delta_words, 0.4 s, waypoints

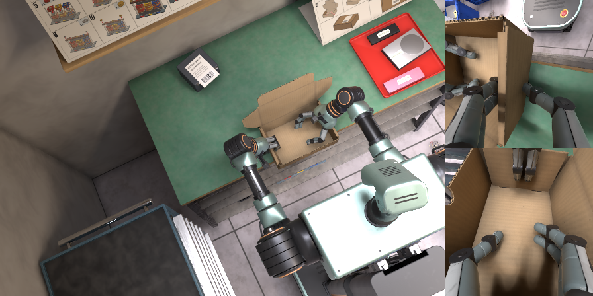R 76 1728 548, -62 73 -27, -50 -11 86, 50, tips 0 -35 145, 12 33 147, -12 33 147. L -50 1717 490, 41 89 20, -80 46 -39, 13, tips 0 13 143, 12 -16 145, -12 -17 145. Base. Camera 2571, -12 95 28, 99 13 0

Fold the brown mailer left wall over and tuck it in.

R right 1 down 7 near 1 tipnear 1 open 8t500496500i500500500m500510502 L left 2 up 1 near 1 tipaway 2 tipright 5 close 13t500482491i500518493m500518494 B500500500
